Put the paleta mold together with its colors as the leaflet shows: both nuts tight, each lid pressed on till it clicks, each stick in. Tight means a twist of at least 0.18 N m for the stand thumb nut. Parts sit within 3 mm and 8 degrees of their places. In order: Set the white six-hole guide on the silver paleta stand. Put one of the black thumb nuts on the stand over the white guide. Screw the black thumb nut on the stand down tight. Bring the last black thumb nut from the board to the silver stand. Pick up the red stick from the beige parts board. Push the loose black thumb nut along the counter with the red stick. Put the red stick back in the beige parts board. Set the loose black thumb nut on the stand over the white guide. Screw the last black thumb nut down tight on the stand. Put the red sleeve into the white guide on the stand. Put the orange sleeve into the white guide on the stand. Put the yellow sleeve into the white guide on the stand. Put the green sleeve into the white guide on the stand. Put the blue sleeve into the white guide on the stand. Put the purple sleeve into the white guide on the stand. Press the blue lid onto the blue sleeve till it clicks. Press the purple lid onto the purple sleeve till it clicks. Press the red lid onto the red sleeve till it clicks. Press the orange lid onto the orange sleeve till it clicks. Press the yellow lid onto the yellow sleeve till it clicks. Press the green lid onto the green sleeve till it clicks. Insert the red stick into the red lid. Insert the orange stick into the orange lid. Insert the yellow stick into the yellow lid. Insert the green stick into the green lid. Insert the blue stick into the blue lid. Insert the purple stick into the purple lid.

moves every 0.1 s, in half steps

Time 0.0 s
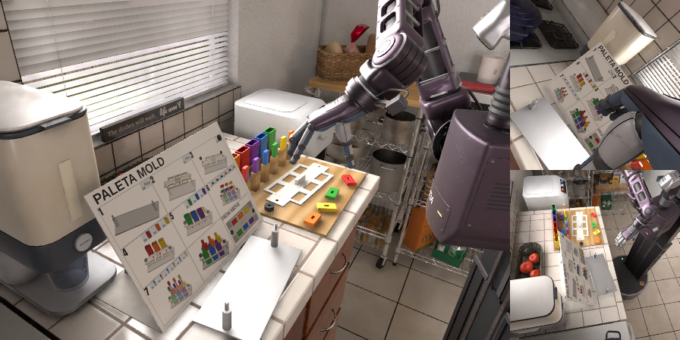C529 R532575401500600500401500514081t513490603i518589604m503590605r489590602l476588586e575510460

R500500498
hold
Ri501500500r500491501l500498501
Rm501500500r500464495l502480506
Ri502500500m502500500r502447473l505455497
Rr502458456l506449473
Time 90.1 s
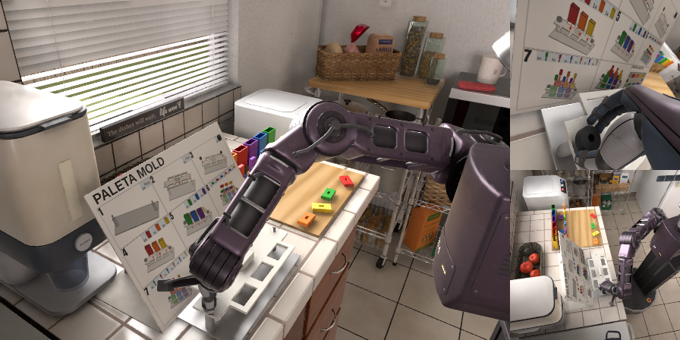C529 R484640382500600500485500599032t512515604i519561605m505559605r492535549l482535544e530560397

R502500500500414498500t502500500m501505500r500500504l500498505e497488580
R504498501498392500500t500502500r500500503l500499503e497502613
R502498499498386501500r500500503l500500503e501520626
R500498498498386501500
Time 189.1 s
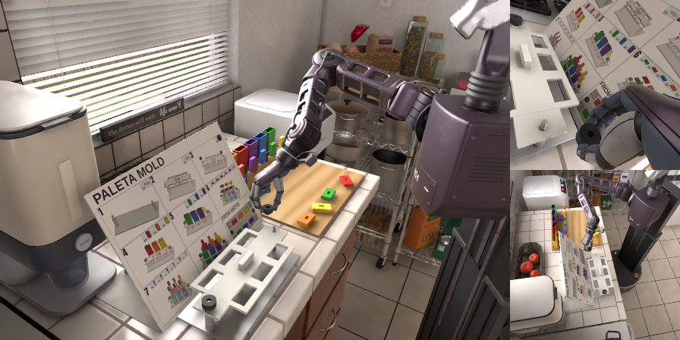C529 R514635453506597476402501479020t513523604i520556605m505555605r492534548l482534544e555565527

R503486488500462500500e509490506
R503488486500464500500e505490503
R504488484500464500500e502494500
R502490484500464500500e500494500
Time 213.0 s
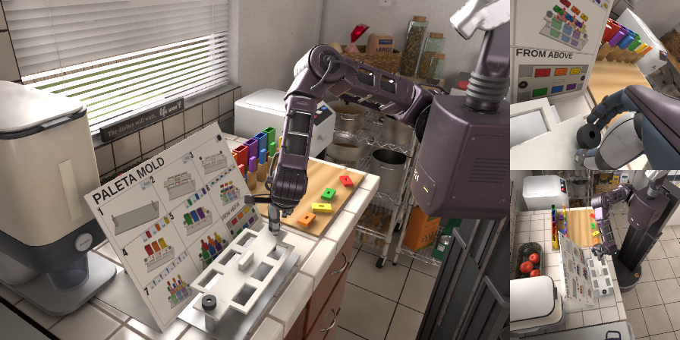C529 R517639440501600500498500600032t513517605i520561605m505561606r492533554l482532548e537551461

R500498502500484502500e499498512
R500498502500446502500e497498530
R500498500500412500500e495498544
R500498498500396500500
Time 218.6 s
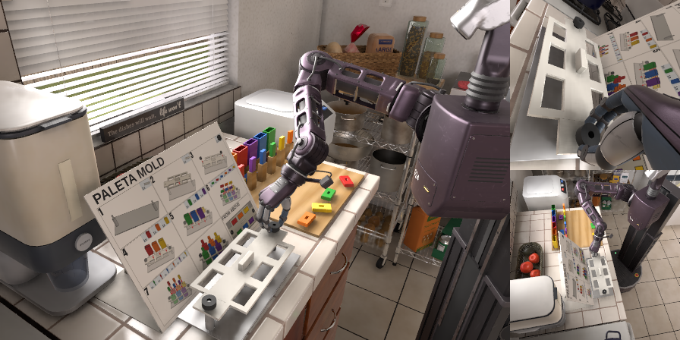C529 R517639440500600500408500461021t512522604i520556605m505555605r492534553l482533548e543565510

R499500498500606500500r500500498e461486408
R500500498500606500500r500500498l500500498e466448380
R500500498502608500500t503522493i499490497r500500498l500500498e477428360
R500500500502610500500e492428360
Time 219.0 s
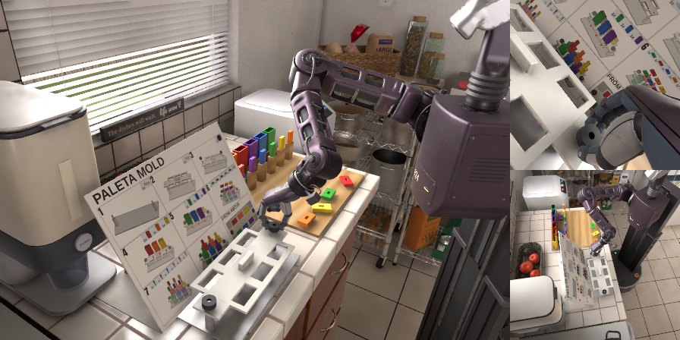C529 R517639440500600499406501534020t511522604i520555605m504554605r492534551l482533546e536558488

R500500500502608500500r500500498l500500498e507438366
R500500502502610500500e510464395
R500500502502610500500e503496429
R500500502500608500500t505522493r499501499l500501499e501508447
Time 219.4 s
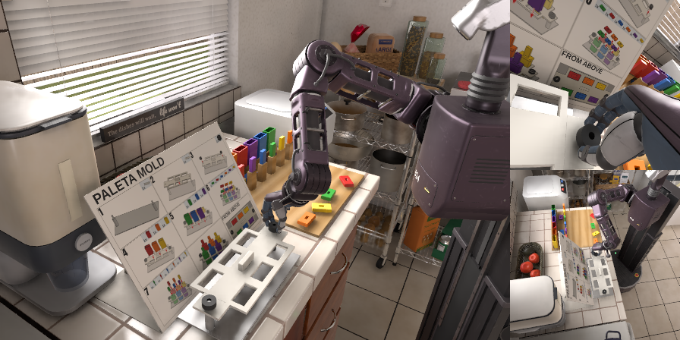C529 R517639440499600500456500590020t511522604i521554605m505554605r492534549l482533544e537550468

R500500500500592500500t503514497i499494499m500494498r500501499e503504455
R500500500500552500500t500503500i500499500m500499500r500500501l500500501
R500500500498520500500t500498500i500502500m500502500r500499501l500499501
Rt500497500i500504500m500504500
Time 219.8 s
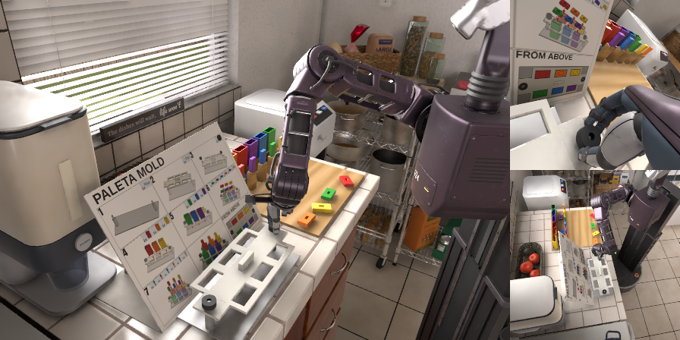C529 R517639440499600500498500600023t510520605i521555605m505555605r492534549l482534545e537551462

Rt501496500i500505500m500505500
hold
hold
Rt501500500m500501500r500500503l500500501
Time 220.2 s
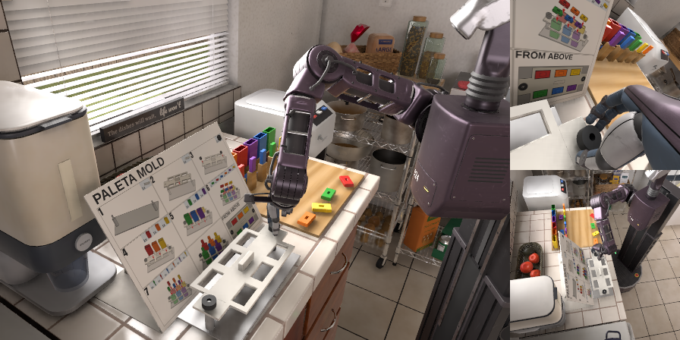C529 R517639440500600499498500600031t511516605i521560605m505560605r492533549l482533545e537551462

Ri499501500l501500503
R502498499500498500500t501501500m501501500l501499503
R502500500502466500500r500500502e500498510
R500500500502424500500r500500502l500500501e498496532
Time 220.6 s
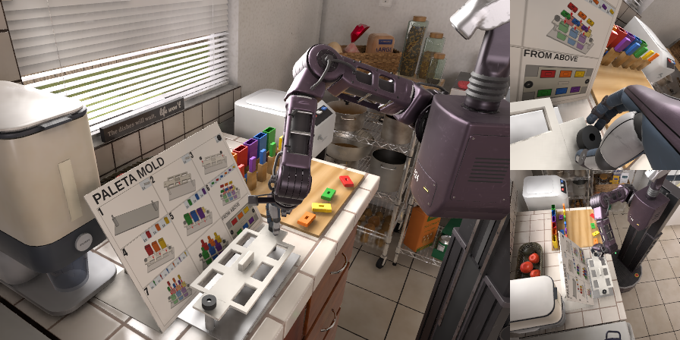C529 R517639440500600500482500598031t512517605i520561605m505561605r492533553l482532548e537551463

R500500498500396500500t501500500l500500501
R500498498500392500500r500500501l500500501
R502498499500392500500r500500501l500500501
R502498499500390500500l500500501e502498573
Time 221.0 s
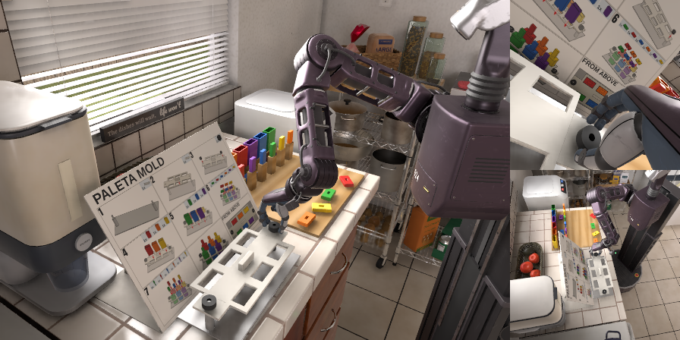C529 R517639440500600500419500558032t513517605i520561605m506561605r492533555l482533549e538547471

R502498499500390500500r500501501l500500501e500518605
R500500498500390502500e504534623
R500500500498392501500e515550636
R500500498498392500500e527564641
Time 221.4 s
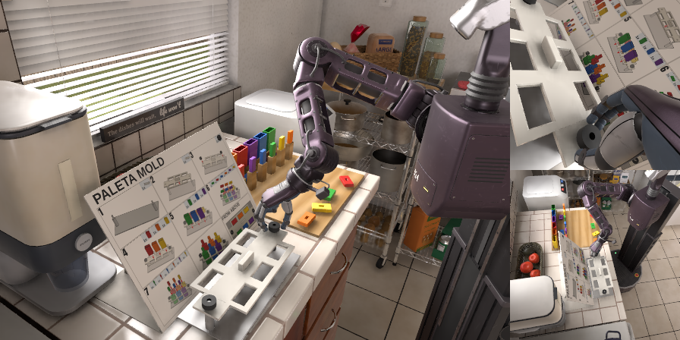C529 R517639440500600500401500483032t513517605i520561605m506561605r492534555l482533550e539553495

R500500500500392500500e535558622
R500500500500394502500t500505500i500497500m500496500e537540592
R498496500498426501500t500506500i500496500m500495500e526518554
R499498498498468501500t500506500i500496500m500495500
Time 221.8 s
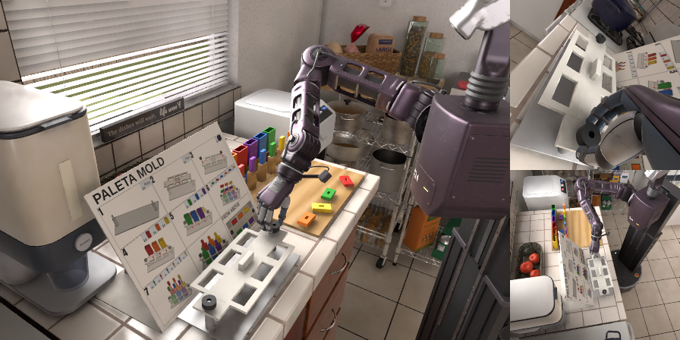C529 R517639440500600500429500430025t513521605i520558605m506558606r492534555l482533550e545561513

R499500496498492500500t500506500i500495500m500495500
Rt500504499i500499500m500498499
Rt501513496i499497499m500496498r500500499l500500499
R500500498500504500500t502521493i499493498m499493497r500500497l501500498
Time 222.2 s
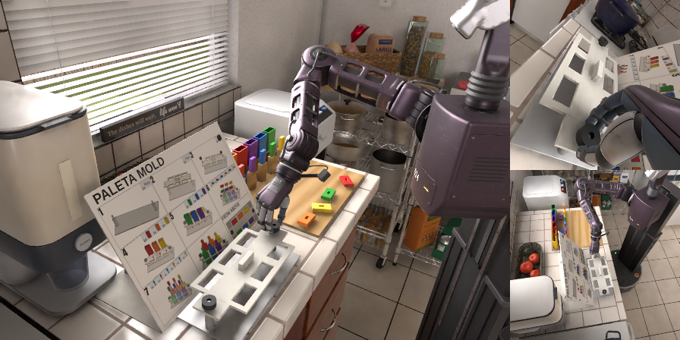C529 R517639440500600500430500429022t512522605i520557605m506556605r492534555l482533549e546561514

R500500498500536500500t502523492i499491497m499491496
R499500498500576500500i499490497m499490496l501500498e484536483
R499500498500602500500t503522493r500500498l500500498
R499498496500610500500m500491497r500500498e460510428
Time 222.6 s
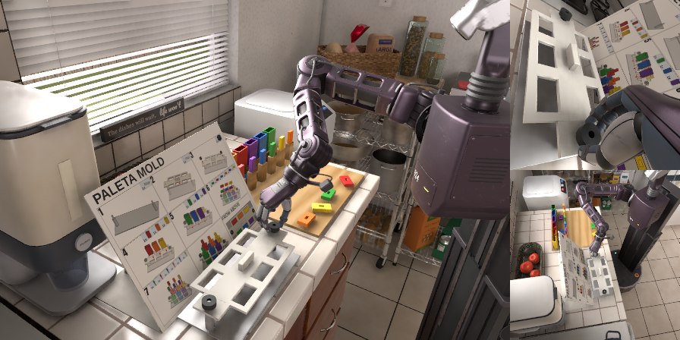C529 R517639440500600500403500474020t512523604i520556605m504555604r492534552l483533547e543567510

R499500496500614500500r500500498l500500498e457468392
R499500498502612500500e466434372
R499498498502612500500t505522492r500500498l500501498e481430361
R498498500502610500500e495440371
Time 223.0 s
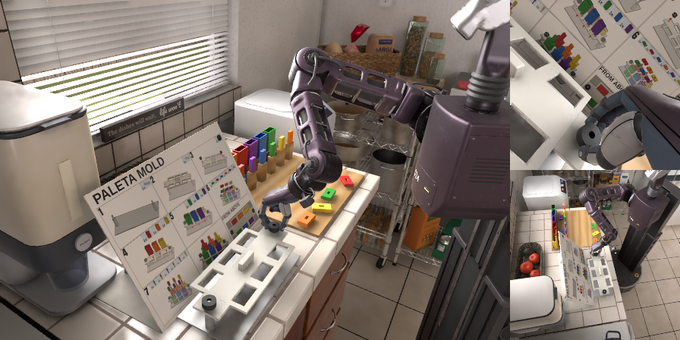C529 R517639440501600499413501549020t511523604i520556605m505555605r492534550l482533545e536558487

R498498501502612500500e502458383
R498498500502614500500m500492497r500501498l500501499e506474403
R498500500502614500500e508486419
R498500501502608500500t504519494i499492498m500494498e508494436
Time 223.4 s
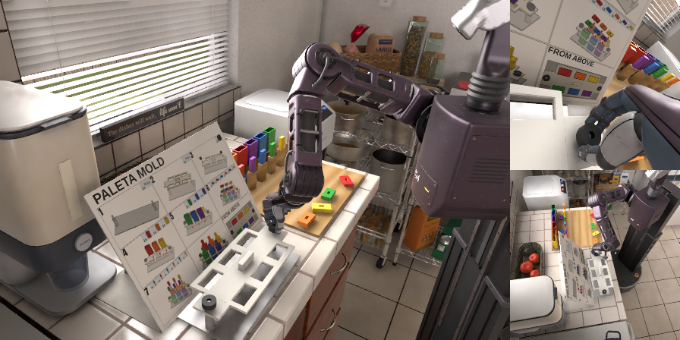C529 R517639440500600499473501596020t511522604i520556605m505555605r492535548l482534543e537551467

R498498500502578500500t502508498i499497499m500497499r500500501
R498498500502536500500t500499500i500501500m500501500r500499501l500499501
R500500502500510500500t500497500i500503500m500502500
R501500502500500502500t501496500i500505500m500504500
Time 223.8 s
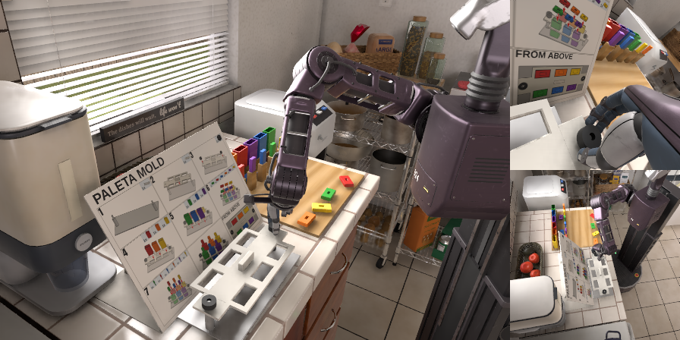C529 R517639440500600500498500600026t510519604i520557605m504557605r492534549l482533544e537552462

R502500500500466500500i500503500e501494513
R500498500500424500500e498496532
R500498498500398500500
R502498499500390502500t500499500r500500501l500500501
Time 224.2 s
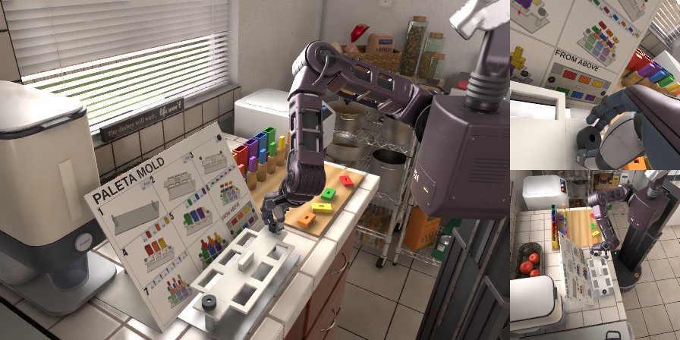C529 R517639440500600500447500585030t512517604i520560605m504560605r492534549l482533544e537550467

R502500499500388502500m500501500r500500503
R502500499500390500500e502496573
R500500498500390500500t501500500i500501500r500500503l501499502e498526613
R500498498500392500500t501501500m501500500r499500503l501499502e504540623
